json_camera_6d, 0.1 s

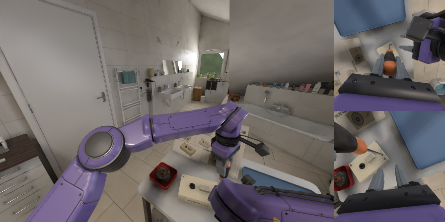R 199 334 388, 27 65 71, 71 37 -60, 33. L 207 208 403, 12 92 37, -80 31 -51, 29. Base. Camera 590, 0 -93 -38
{"right": {"position": [0.199, 0.334, 0.388], "rotation": [0.654, -0.665, 0.361, 0.708, 0.370, -0.602], "gripper": 0.033}, "left": {"position": [0.207, 0.208, 0.403], "rotation": [0.585, 0.240, -0.775, -0.803, 0.312, -0.509], "gripper": 0.029}, "base": [0.000, 0.000, 0.000]}

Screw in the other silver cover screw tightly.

{"right": {"position": [0.238, 0.301, 0.351], "rotation": [0.840, -0.417, 0.347, 0.522, 0.447, -0.726], "gripper": 0.038}, "left": {"position": [0.186, 0.194, 0.396], "rotation": [0.910, -0.148, -0.388, -0.290, 0.443, -0.848], "gripper": 0.000}, "base": [0.000, 0.000, 0.000]}
